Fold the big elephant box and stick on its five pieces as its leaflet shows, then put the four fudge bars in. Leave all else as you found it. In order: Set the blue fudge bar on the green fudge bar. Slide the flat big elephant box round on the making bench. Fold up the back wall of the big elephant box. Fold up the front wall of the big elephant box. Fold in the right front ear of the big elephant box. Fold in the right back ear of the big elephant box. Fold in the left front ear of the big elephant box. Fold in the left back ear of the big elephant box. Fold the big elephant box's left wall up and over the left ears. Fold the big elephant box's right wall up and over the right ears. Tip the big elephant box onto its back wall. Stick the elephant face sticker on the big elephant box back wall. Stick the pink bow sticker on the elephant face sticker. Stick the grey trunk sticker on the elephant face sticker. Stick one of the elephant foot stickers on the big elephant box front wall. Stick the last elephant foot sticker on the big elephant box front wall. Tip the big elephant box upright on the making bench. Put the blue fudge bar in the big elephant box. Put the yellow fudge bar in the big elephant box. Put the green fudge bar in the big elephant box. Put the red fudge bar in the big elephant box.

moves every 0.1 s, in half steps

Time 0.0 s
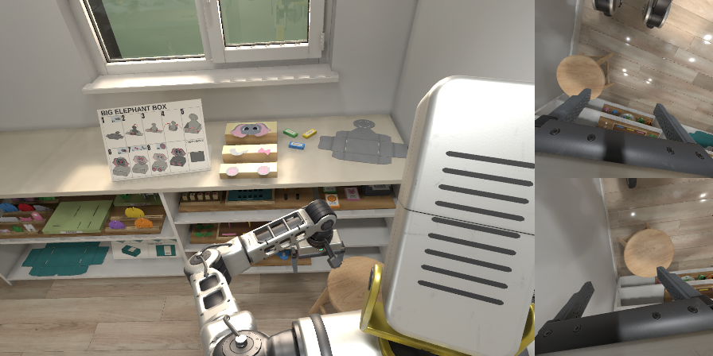C542 R609711401500600500401500489110e621683335 L519706379500600500401500489110e454658347

hold
B500500503
B500500509
B500500518
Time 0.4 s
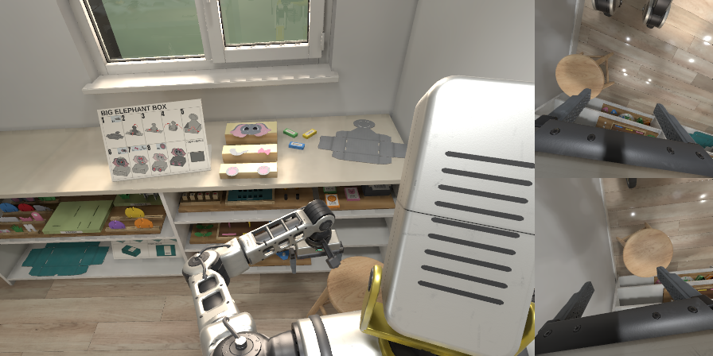C542 R608711402500600500401500488110e621683336 L518706379500600500401500488110e454658347

B500500528
R499500501 B500500538
L497500500 B500500546
R497500500 B500500554
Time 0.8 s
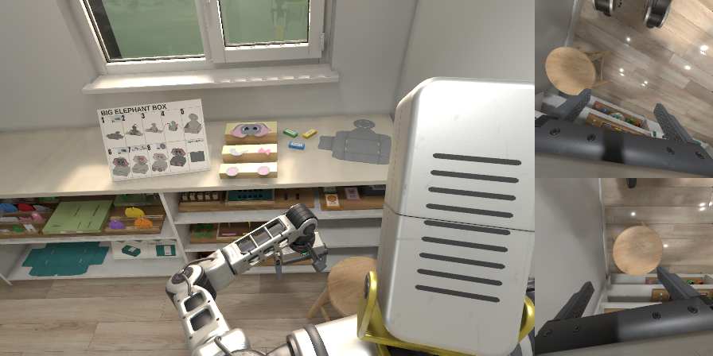C542 R592712410500600500403500476110e614683345 L505706376500600500403500476110e447658337

B500500560
B500500567
B500500572
R499500501 B500500576
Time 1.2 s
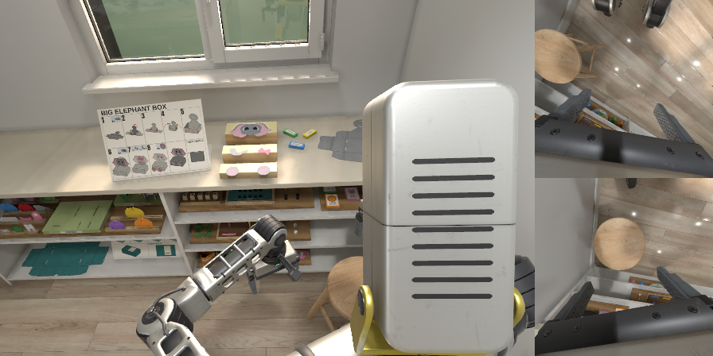C542 R564712418500600500410500456110e600683358 L486706367500600500410500456110e437658318

B500500579
B500500582
L499500499 B500500583
B500500583
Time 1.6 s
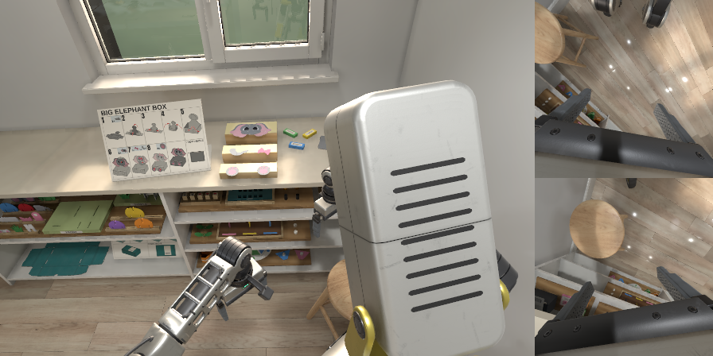C542 R534712421500600500421500438110e579683371 L469706354500600500421500438110e431658293

B500500581
B500500579
B500500576
B500500571
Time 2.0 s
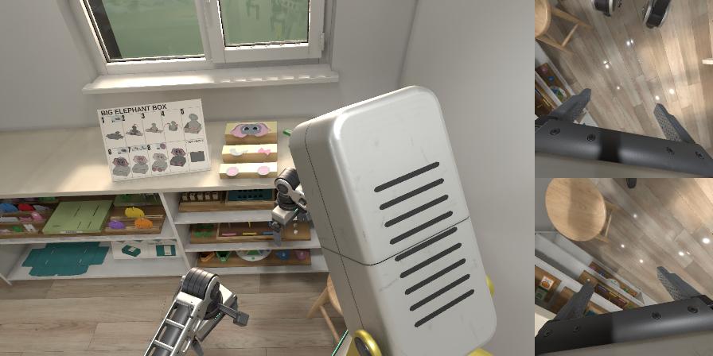C542 R498712415500600500440500420110e557683378 L452706334500600500440500420110e431658268

L501500501 B500500566
B500500559
B500500552
B500500544
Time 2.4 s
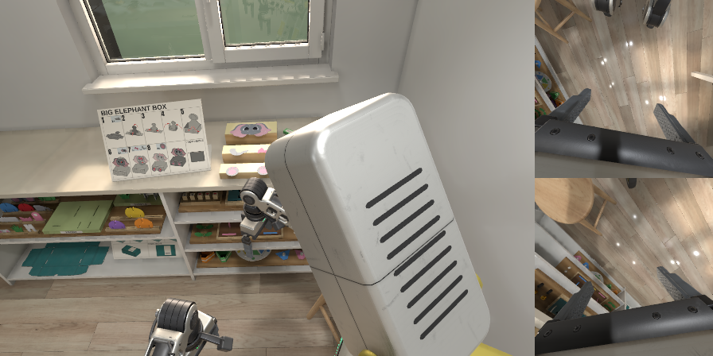C542 R476712406500600500454500411110e539683380 L444706319500600500455500411110e435659249

R503500500 B500500536
B500500527
B500500518
R501500501 L500500503
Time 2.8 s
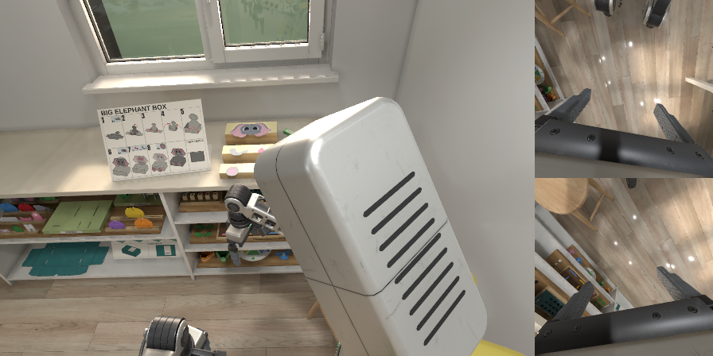C542 R467712401500600500461500408110e531683380 L442706312500600500461500408110e438658240

B503500498
R501500501 L501500501 B511500489
B520500481
B530499472
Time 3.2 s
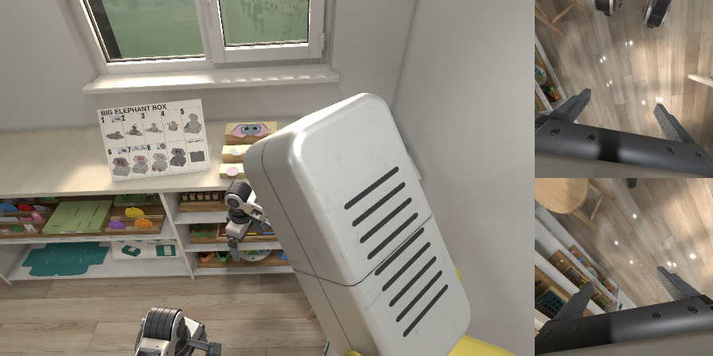C542 R467711406500600500457500409110e530683382 L438706318500600500457500409110e433659245

R500502503 B538499464
L500500503 B546498456
B553498450
R500500500 B558497444
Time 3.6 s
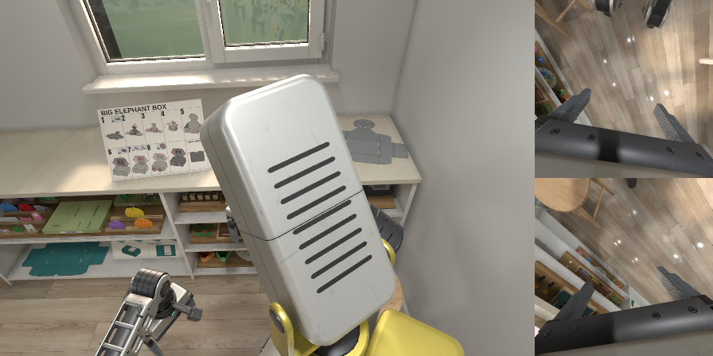C542 R467711424500600500446500416110e526683390 L426706340500600500446500416110e413659267

B563496439
B567496435
R501502501 B569496433
B570496432
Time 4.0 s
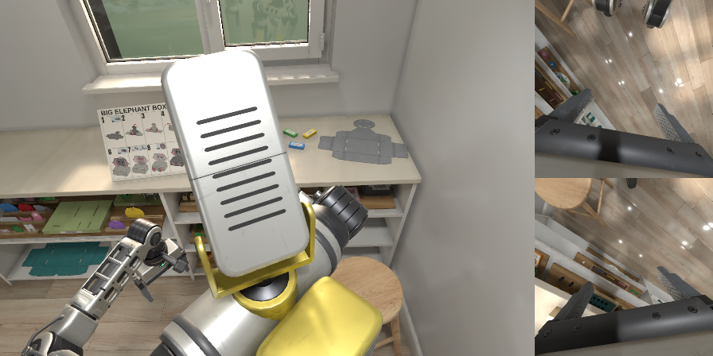C542 R471711449500600500430500428110e522683404 L414706375500600500430500428110e388658304

B571495432
L501500501 B570495433
B567496435
B563497439
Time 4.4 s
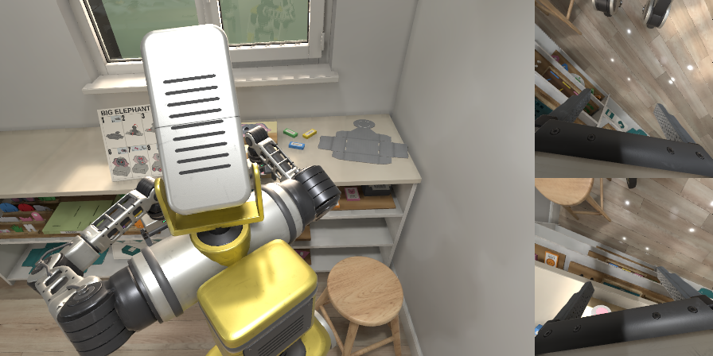C542 R479712473500600500418500443110e521683419 L410706411500600500418500443110e370658348

B558497444
B553497449
R500500500 B546498455
B539499462
